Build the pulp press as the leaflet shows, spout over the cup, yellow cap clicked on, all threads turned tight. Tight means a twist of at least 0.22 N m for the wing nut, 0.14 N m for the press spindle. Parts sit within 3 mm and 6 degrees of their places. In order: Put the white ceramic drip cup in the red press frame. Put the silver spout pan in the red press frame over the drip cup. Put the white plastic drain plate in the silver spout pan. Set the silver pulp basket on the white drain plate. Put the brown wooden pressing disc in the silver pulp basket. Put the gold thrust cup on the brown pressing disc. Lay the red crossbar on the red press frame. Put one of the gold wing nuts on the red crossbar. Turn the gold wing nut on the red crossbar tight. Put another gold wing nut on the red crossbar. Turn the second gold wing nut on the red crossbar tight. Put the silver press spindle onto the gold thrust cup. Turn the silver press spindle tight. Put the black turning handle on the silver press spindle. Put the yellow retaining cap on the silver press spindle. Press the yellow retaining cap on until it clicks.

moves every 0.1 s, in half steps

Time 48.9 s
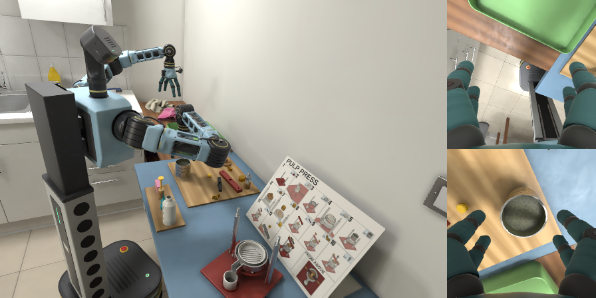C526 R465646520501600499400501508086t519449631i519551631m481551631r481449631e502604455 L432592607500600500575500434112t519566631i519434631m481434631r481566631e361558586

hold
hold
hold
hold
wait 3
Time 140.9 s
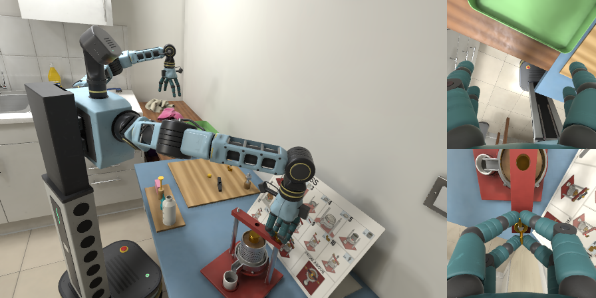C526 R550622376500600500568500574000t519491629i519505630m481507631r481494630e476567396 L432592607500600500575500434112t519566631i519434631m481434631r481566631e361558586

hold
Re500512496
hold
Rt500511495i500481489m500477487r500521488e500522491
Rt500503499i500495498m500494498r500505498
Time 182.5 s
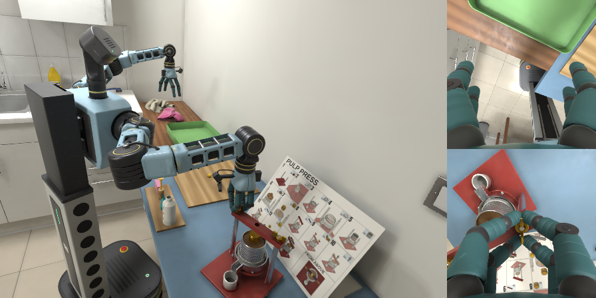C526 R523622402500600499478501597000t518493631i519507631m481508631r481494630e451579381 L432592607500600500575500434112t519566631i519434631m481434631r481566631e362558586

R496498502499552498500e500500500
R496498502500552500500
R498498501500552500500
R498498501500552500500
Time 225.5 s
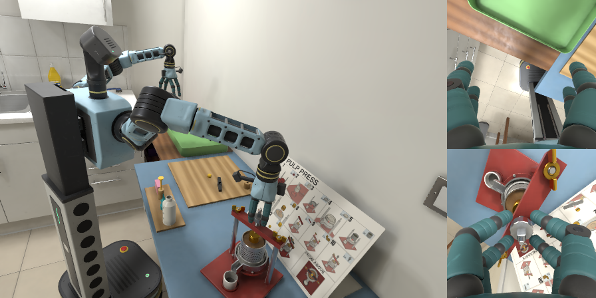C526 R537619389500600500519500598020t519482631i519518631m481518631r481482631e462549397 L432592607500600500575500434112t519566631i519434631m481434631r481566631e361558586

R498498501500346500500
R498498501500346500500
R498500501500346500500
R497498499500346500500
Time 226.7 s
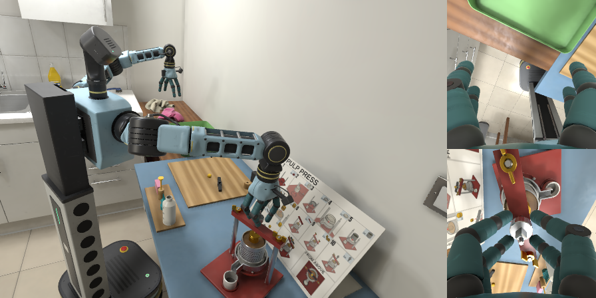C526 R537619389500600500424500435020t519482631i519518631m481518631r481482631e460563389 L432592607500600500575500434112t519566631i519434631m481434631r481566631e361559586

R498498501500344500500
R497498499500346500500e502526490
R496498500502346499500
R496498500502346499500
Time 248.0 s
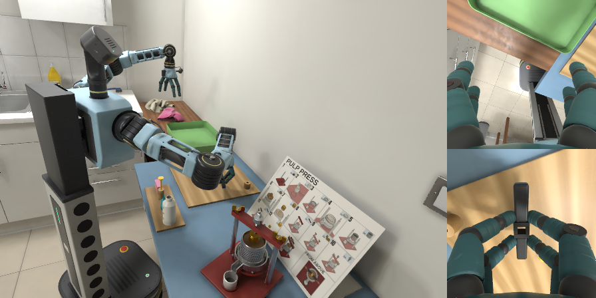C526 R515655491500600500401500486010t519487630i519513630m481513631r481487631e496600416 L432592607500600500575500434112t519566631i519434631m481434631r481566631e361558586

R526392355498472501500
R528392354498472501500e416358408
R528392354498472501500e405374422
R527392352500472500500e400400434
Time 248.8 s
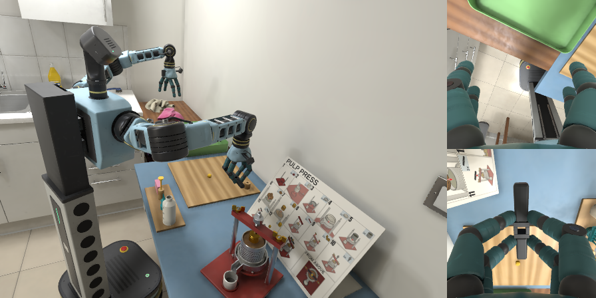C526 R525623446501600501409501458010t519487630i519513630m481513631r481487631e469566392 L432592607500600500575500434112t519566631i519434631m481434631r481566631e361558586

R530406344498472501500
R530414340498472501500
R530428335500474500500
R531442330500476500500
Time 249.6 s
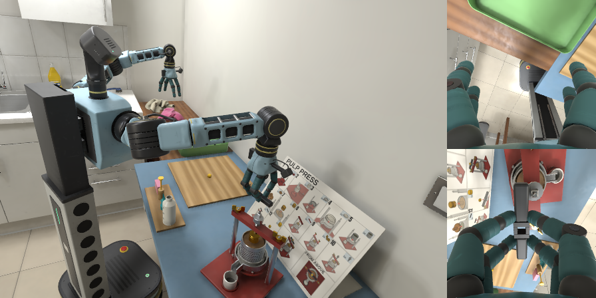C526 R535606397500600501423501437010t519487630i519513630m481513631r481487631e460564388 L432592607500600500575500434112t519566631i519434631m481434631r481566631e361559586

R508524440
hold
R498508487
hold
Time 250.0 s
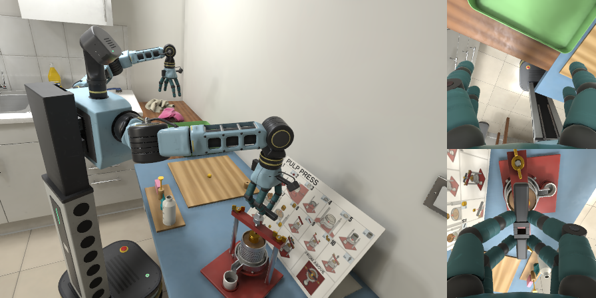C526 R537609390500600500424500435010t519487630i519513630m481513631r481487631e461566388 L432592607500600500575500434112t519566631i519434631m481434631r481566631e361558586

R497500499
Rt500510496
hold
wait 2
R496502500
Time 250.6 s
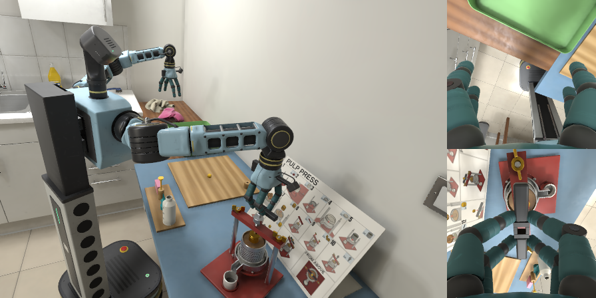C526 R537609389500600500424500435010t519487630i519513630m481513631r481487631e461566388 L432592607500600500575500434112t519566631i519434631m481434631r481566631e361558586

R495504503500498500500
R496508502
R496510502
R496512500
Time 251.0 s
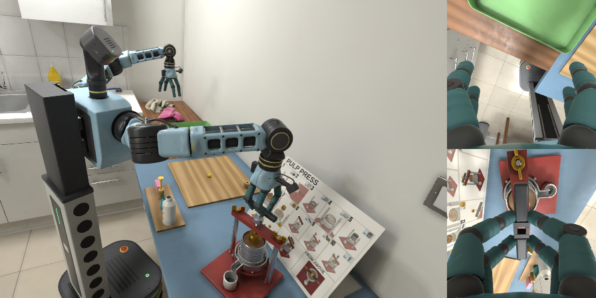C526 R537610390500600500425500434010t519487630i519513630m481513631r481487631e461566387 L432592607500600500575500434112t519566631i519434631m481434631r481566631e361558586

R496514500
R496512500
R497512499
R497512499
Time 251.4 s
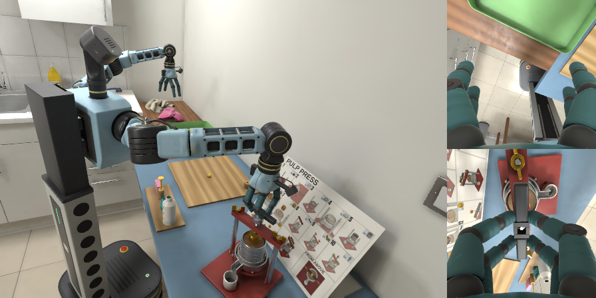C526 R537613390500600500425500434010t519487630i519513630m481513631r481487631e460567387 L432592607500600500575500434112t519566631i519434631m481434631r481566631e361558586

R497514499
R498514501
R498512501
R496512502
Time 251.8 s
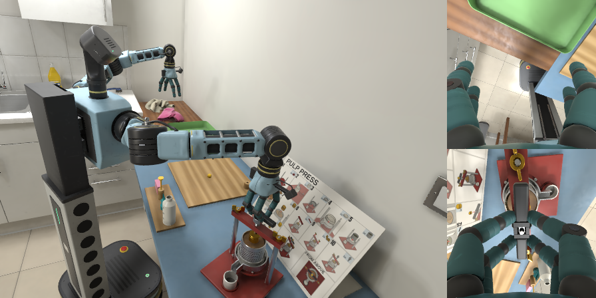C526 R537615390500600500425500434010t519487630i519513630m481513631r481487631e460567387 L432592607500600500575500434112t519566631i519434631m481434631r481566631e361558586

R496512500
hold
R498498501
hold
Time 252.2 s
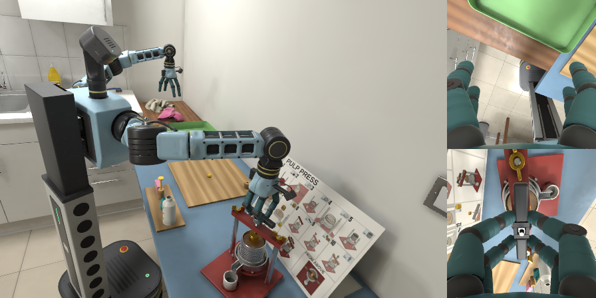C526 R537616390500600500425500434010t519487630i519513630m481513631r481487631e460567387 L432592607500600500575500434112t519566631i519434631m481434631r481566631e361558586

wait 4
Rt500508497i500487495m500484493r500516493
Rt500503499i500495498m500494498r500506498
Rt500499500i500501500m500501500r500499500
Rt500497500i500503500m500503500r500497500
Rt500495500i500504500m500504500r500495500
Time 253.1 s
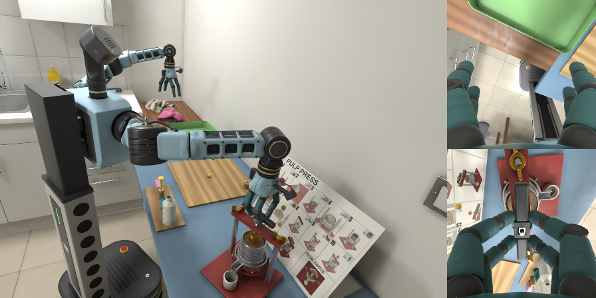C526 R537616390500600500425500434014t519485630i519516631m481516631r481485631e460567387 L432592607500600500575500434112t519566631i519434631m481434631r481566631e361558586

Rt500487501i500513500m500514500r500485500
Ri500513500r500488500
Ri500508500m500509500
Rm500503500
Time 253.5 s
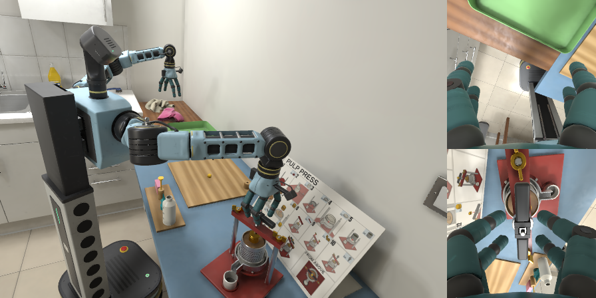C526 R537616390500600500425500434038t519473631i519528631m481528631r481473631e460567387 L432592607500600500575500434112t519566631i519434631m481434631r481566631e361558586

hold
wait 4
R496494500
R495474507
R490452521
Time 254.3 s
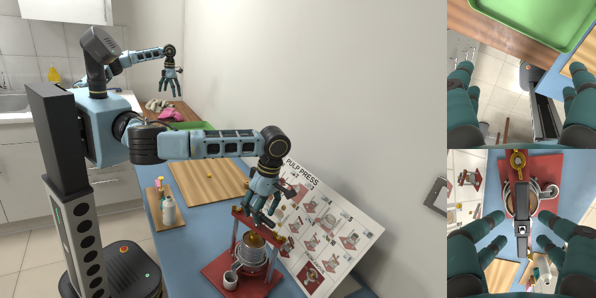C526 R537615390500600500425500434039t519472631i519528631m481528631r481472631e460567387 L432592607500600500575500434112t519566631i519434631m481434631r481566631e361558586

R478444563
R463452610
R454472648
R445492668
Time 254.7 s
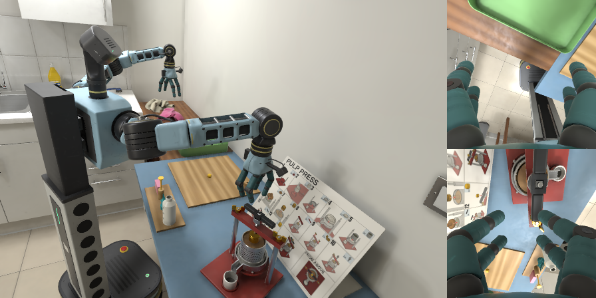C526 R532608406501600499425500434039t519472631i519528631m481528631r481472631e458564387 L432592607500600500575500434112t519566631i519434631m481434631r481566631e361558586

R443514676e508500503
R443530676
R443546676
R444556674
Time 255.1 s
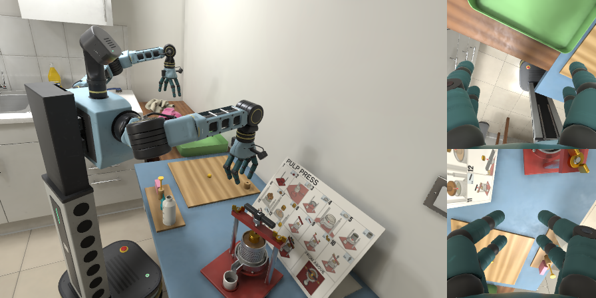C526 R524612433501600499425500434039t519472631i519528631m481528631r481472631e461564388 L432592607500600500575500434112t519566631i519434631m481434631r481566631e361558586

R445564671
R445570668
R445576666
R445578666e617580560
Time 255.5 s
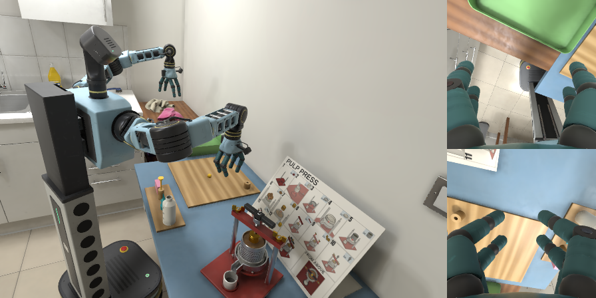C526 R517621456500600498425499434039t519472631i519528631m481528631r481472631e473567394 L432592607500600500575500434112t519566631i519434631m481434631r481566631e361558586

R445580666e624616574
R446580665
R446580665
R446580665
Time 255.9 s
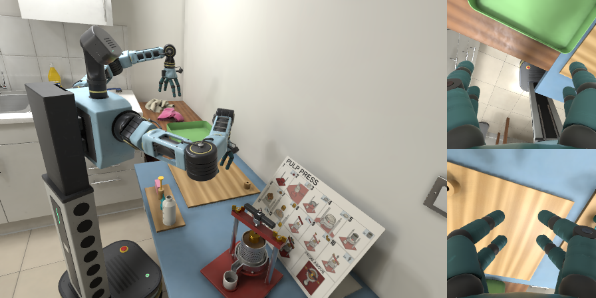C526 R508635484500600499425499434039t519472631i519528631m481528631r481472631e492587407 L432592607500600500575500434112t519566631i519434631m481434631r481566631e361558586

R445580668
R445580666e540626665
R446580661e522592661
R450580650
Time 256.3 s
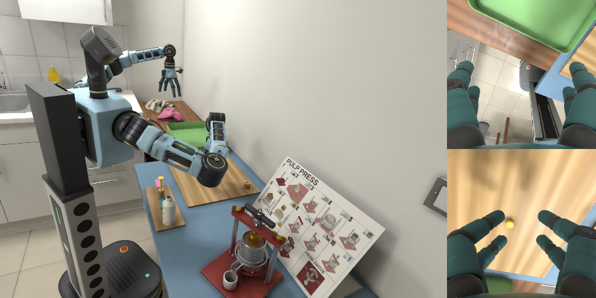C526 R500648509499600499424499434039t519472631i519528631m481528631r481472631e500609432 L432592607500600500575500434112t519566631i519434631m481434631r481566631e361558586

R460580616
R472576579503500496500
R482558540
hold
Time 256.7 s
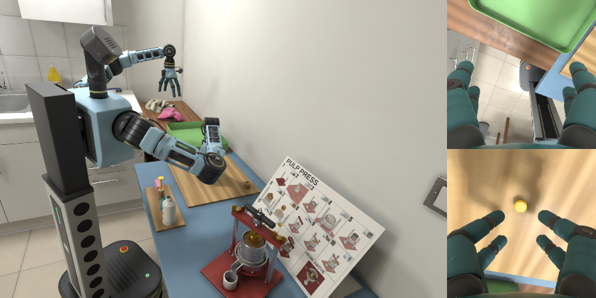C526 R496658521500600499425499434039t519472631i519528631m481528631r481472631e499617446 L432592607500600500575500434112t519566631i519434631m481434631r481566631e361558586

hold
R498504501
hold
hold
R500516500t500505500i500496500m500494500r500505500
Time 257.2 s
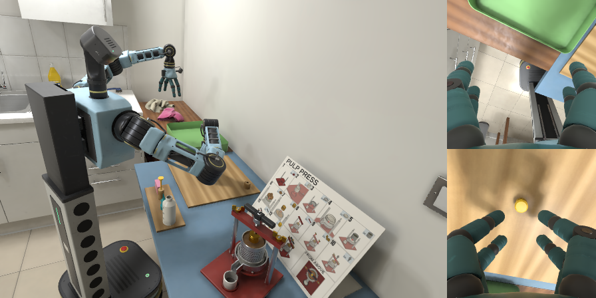C526 R496660522500600500425500434039t519472631i519528631m481528631r481472631e499617446 L432592607500600500575500434112t519566631i519434631m481434631r481566631e361558586

R499534498
R499548498t500505500i500496500
R499550498t500505500i500496500m500494500r500505500
R497538499t500505500i500496500m500494500r500505500
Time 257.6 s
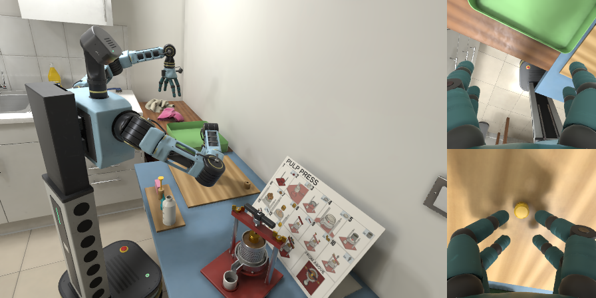C526 R496666522500600500425500434028t519478631i519523631m481522631r481477631e498619446 L432592607500600500575500434112t519566631i519434631m481434631r481566631e361558586

Rt500505500i500496500m500494500
Rt500505500i500496500m500494500r500505500
Rt500505500i500496500m500494500r500504500
Rt500505500i500496500m500494500r500504500
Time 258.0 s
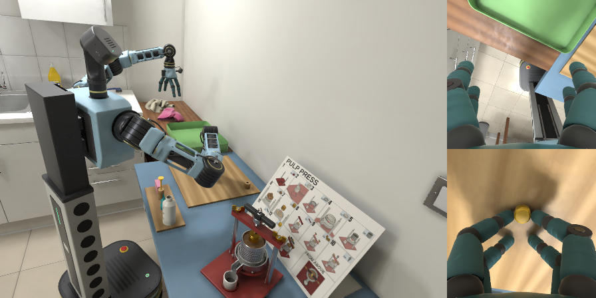C526 R496669522500600500425500434019t519484631i519519631m481516631r481482631e497620446 L432592607500600500575500434112t519566631i519434631m481434631r481566631e361558586

Rt500503500i500499501m500494500r500504501
Rt500500499i500501500m500494500r500504500
Rm500494500r500505500
Rt500499500m500494500r500506500
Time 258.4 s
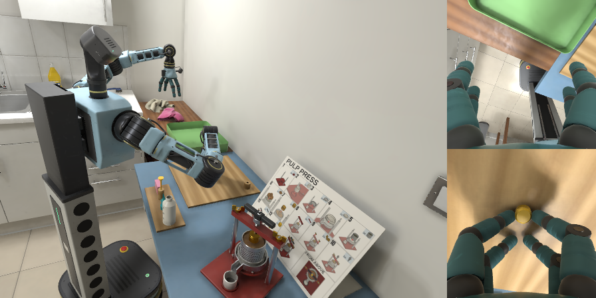C526 R496669522500600500425500434017t519486631i519520631m481510631r481487631e497620446 L432592607500600500575500434112t519566631i519434631m481434631r481566631e361558586

Rr500505500
Rr500505500
hold
Rt500507497i500490497m500490495r500509495
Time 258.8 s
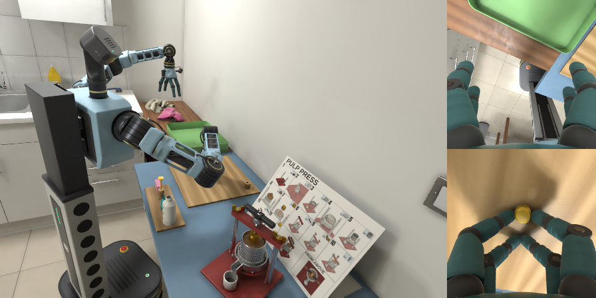C526 R496669522500600500425500434018t519485631i519520631m481506632r481492632e497620446 L432592607500600500575500434112t519566631i519434631m481434631r481566631e361558586

Rt500513495i500481493m500481490r500518491
Rt500516492i500476489m500476485r500523486
Rt500512495i500480492m500480489r500519490
Rt500509497i500484494m500484491r500515492
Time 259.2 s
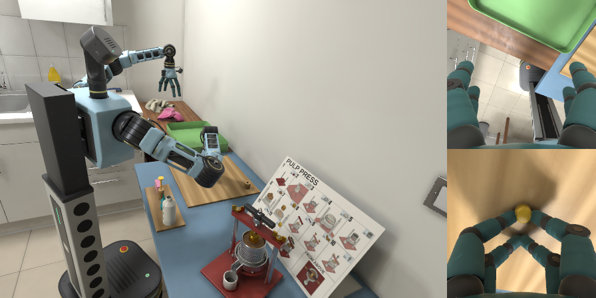C526 R496669522500600500425500434012t519488630i519517630m481504631r481493631e497620446 L432592607500600500575500434112t519566631i519434631m481434631r481566631e361558586

hold
hold
R502474490
R507448474
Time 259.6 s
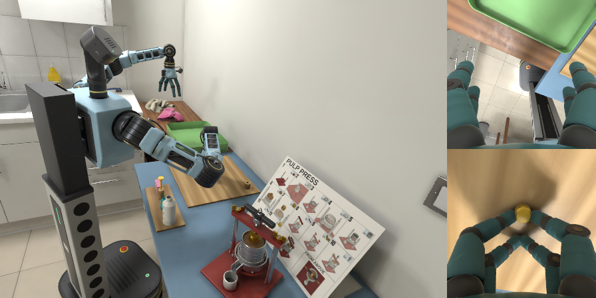C526 R496668522500600500425500434013t519488630i519517630m481504631r481493631e497620445 L432592607500600500575500434112t519566631i519434631m481434631r481566631e361558586

R516420438t500507497i500488495m500487493r500512494
R527406402t500506498i500489496m500488494r500511495
R534400371t500508497i500486495m500486493r500513493
R539400355t500509496i500484494m500484491r500516492
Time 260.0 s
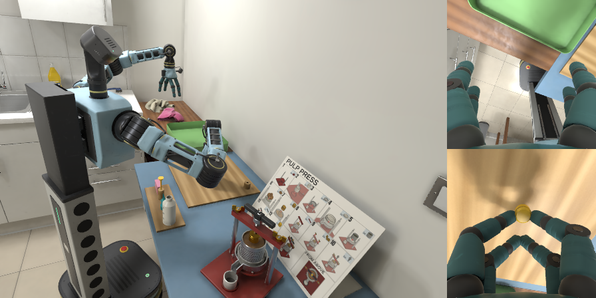C526 R499657513501600501424501434013t519487630i519517630m481504631r481493631e499612434 L432592607500600500575500434112t519566631i519434631m481434631r481566631e361558586

R540402348t500511495i500481492m500481489r500518490
R541402345t500512495i500479491m500479488r500520489
R540402343t500513494i500477489m500477486r500522487
R540400343
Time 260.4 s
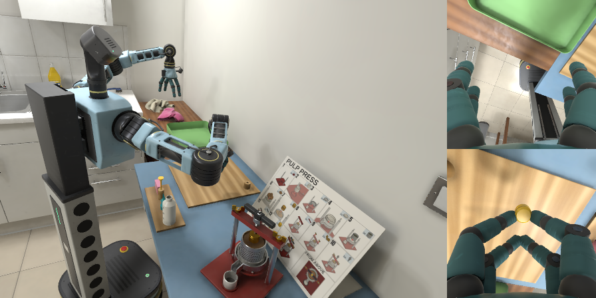C526 R506641487501600501425501434012t519488630i519517630m481504631r481493630e494592411 L432592607500600500575500434112t519566631i519434631m481434631r481566631e361558586

R539400346e394352396
R539398346e386380414
R539400346e387414431
R540402343
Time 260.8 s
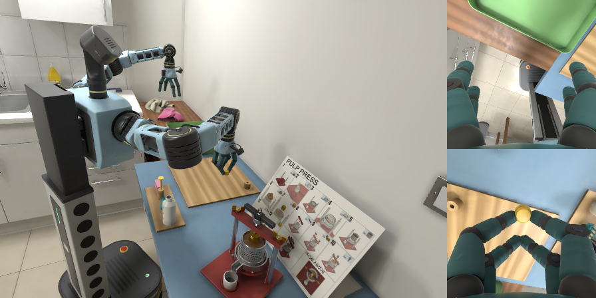C526 R513626464501600501425501434012t519488630i519517630m481504631r481493630e477571395 L432592607500600500575500434112t519566631i519434631m481434631r481566631e361558586

R541406341
R542412338
R543420335
R544430333
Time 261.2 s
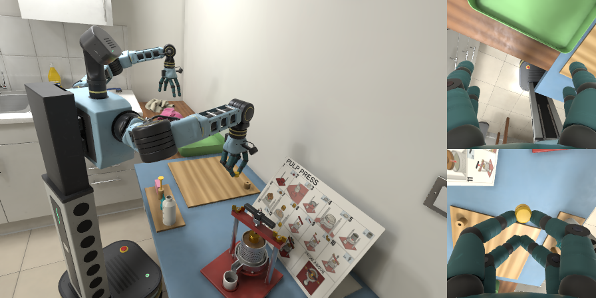C526 R520612439501600501425501434012t519488630i519517630m481504631r481493630e463565389 L432592607500600500575500434112t519566631i519434631m481434631r481566631e361558586

R546444327
R546460323
R546478323
R543492331
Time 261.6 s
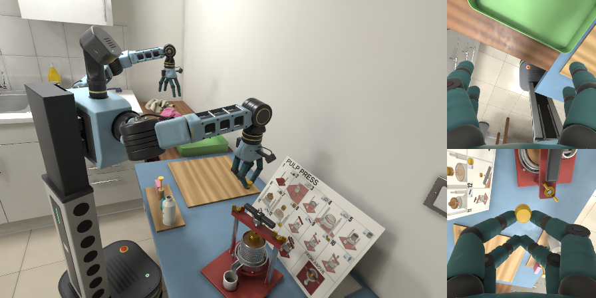C526 R528605413500600501425501434012t519488630i519517630m481504631r481493630e457564387 L432592607500600500575500434112t519566631i519434631m481434631r481566631e361558586

R534510362
R523522399
R513524440e505514497
R504516469
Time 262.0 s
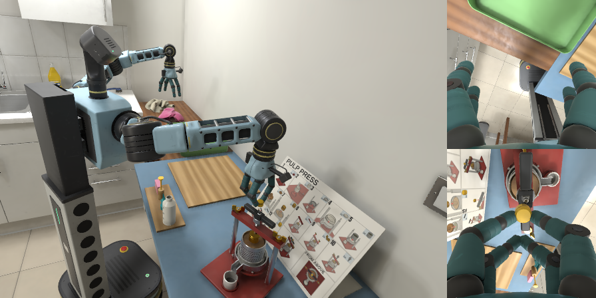C526 R533607395500600501425501434012t519488630i519517630m481504631r481493630e458565387 L432592607500600500575500434112t519566631i519434631m481434631r481566631e361558586

R500508487
Rt500508497i500484494m500484491r500516492
Rt500504499i500490497m500490495r500510496
hold
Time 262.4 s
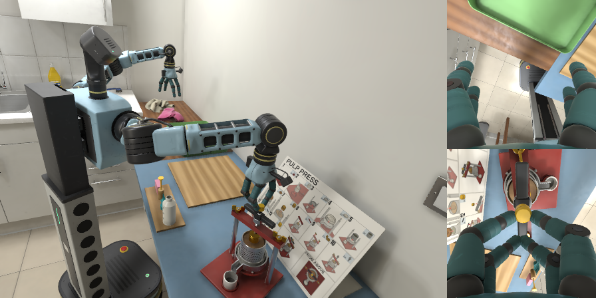C526 R534609394500600500425500434013t519487630i519517630m481504631r481493631e458566386 L432592607500600500575500434112t519566631i519434631m481434631r481566631e361559586

Rr500510495
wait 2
R496500502
R496504502
R496506502
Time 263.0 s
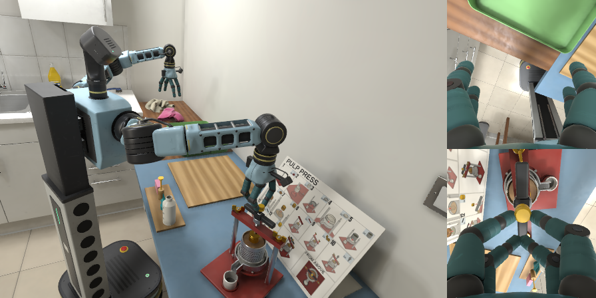C526 R534609394500600500425500434013t519487631i519517630m481504631r481493631e458566386 L432592607500600500575500434112t519566631i519434631m481434631r481566631e361559586

R496510502
R496512500
R496514500
R496514500
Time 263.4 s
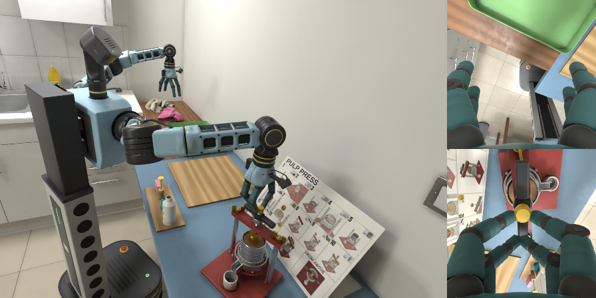C526 R534611394500600500425500434013t519487631i519517630m481504631r481493631e458567386 L432592607500600500575500434112t519566631i519434631m481434631r481566631e361559586

R497512499
R498510501
hold
hold
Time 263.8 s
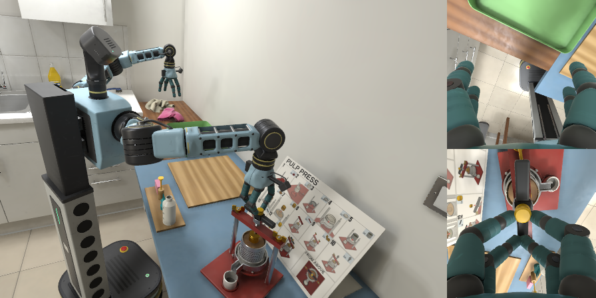C526 R534613394501600500424500434013t519487631i519517630m481504631r481493631e458567386 L432592607500600500575500434112t519566631i519434631m481434631r481566631e361558586

Rt500507497i500488495m500487493r500513494
R497498499t500509496i500486494m500485492r500515492
hold
R497498499
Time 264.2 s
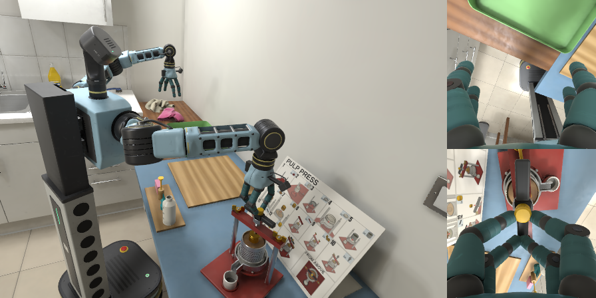C526 R534613394501600500425500434012t519488630i519516630m481504631r481493630e458567386 L432592607500600500575500434112t519566631i519434631m481434631r481566631e362559586

Rt500508497r500515493
hold
hold
Rt500504499i500493498m500492497r500508497
Rt500501500i500501500m500501500r500500499
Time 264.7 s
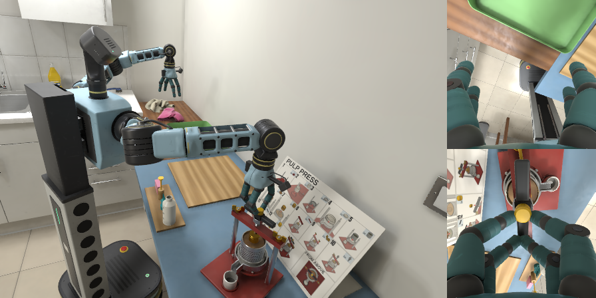C526 R534613394500600500425500434013t519487630i519517630m481504631r481492631e458567386 L432592607500600500575500434112t519566631i519434631m481434631r481566631e361559586

Rt500498500i500502500m500502500r500498500
Rt500496500i500504500m500504500r500496500
Rt500492500i500507500m500512500r500489500
Rt500493500i500507500m500515500
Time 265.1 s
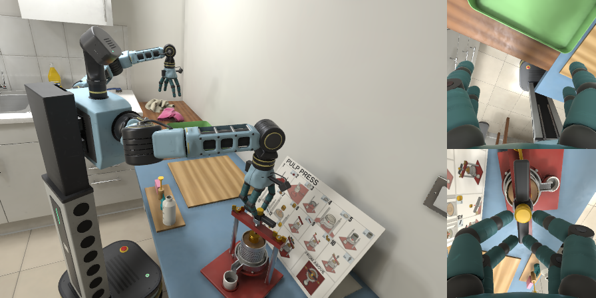C526 R534613394500600500425500434025t519481631i519522630m481511631r481485631e458567386 L432592607500600500575500434112t519566631i519434631m481434631r481566631e361559586

Rt500497500i500502500m500514500r500492500
Ri500497500m500507500
hold
hold
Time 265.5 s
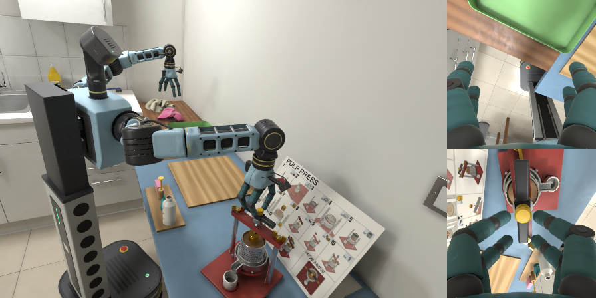C526 R534613394500600500425500434025t519480631i519521630m481521631r481480631e458567386 L432592607500600500575500434112t519566631i519434631m481434631r481566631e361559586

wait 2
R497492499i500500501
R496484500
R496474500
R496470500
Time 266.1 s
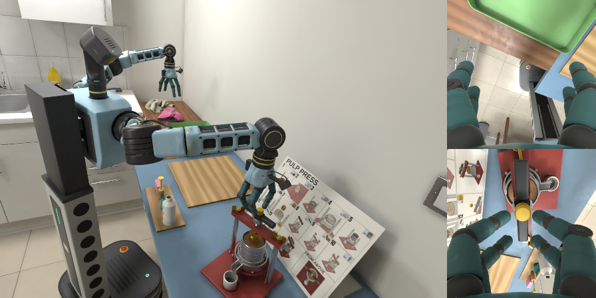C526 R533611394500600500425500434025t519480631i519521631m481521631r481480631e458566386 L432592607500600500575500434112t519566631i519434631m481434631r481566631e361559586

R498472501
hold
hold
R497496499
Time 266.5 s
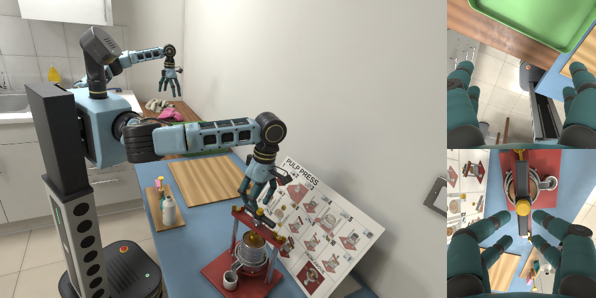C526 R534608394500600500425500434025t519480631i519521631m481521631r481480631e458566387 L432592607500600500575500434112t519566631i519434631m481434631r481566631e361559586

hold
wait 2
Rt500504501i500494500m500495500r500505500
hold
Rt500504500i500494500m500495500
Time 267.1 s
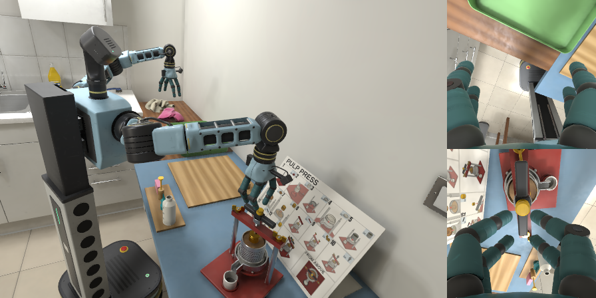C526 R534608394500600500425500434018t519482631i519517631m481518631r481483631e458566387 L432592607500600500575500434112t519566631i519434631m481434631r481566631e361559586

Rt500506500i500494500m500495500r500505500
Rt500506500i500494500m500495500r500505500
Rt500505500i500494500m500495500r500505500
Rt500506500i500494500m500495500r500505500
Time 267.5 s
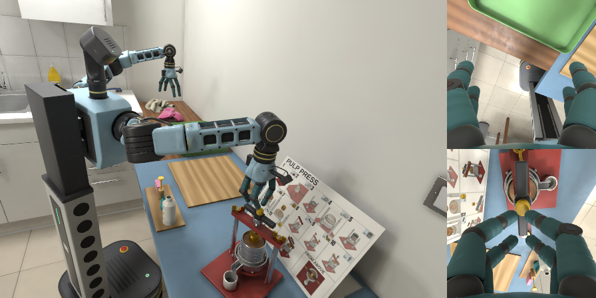C526 R534608394500600500425500434005t519489631i519511631m481512631r481488631e458566387 L432592607500600500575500434112t519566631i519434631m481434631r481566631e361559586

Rt500506500i500494500m500495500r500505500
Rt500506500m500495500r500505500
Rm500495500r500505500
Rt500504499i500494498m500496499r500503499
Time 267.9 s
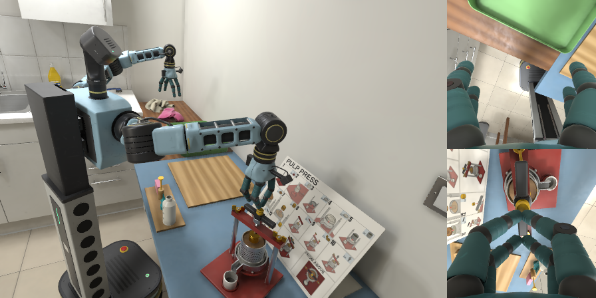C526 R534608394500600500425500434000t519494632i519507632m481507632r481493631e458566387 L432592607500600500575500434112t519566631i519434631m481434631r481566631e361559586

Rt500505498i500492497m500495498r500505498
Rt500504498i500493497r500504498
Ri500493497r500504498
Rt500504498
R497502499m500495498r500505498
R497506499
R497508499
